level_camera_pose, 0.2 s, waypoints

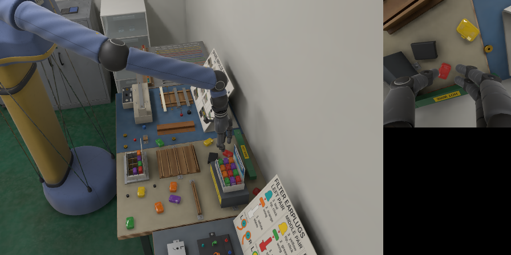R 122 1124 1122, 12 99 -5, 32 1 95, 36, tips 0 -30 177, 15 28 178, -15 28 178. Base. Camera 1188, -2 67 74, 100 3 0
R531781530512599495532501595036t500500500i500500500m500500500 B500500500

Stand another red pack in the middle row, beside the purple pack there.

R530781530512599495532501595036i500499500
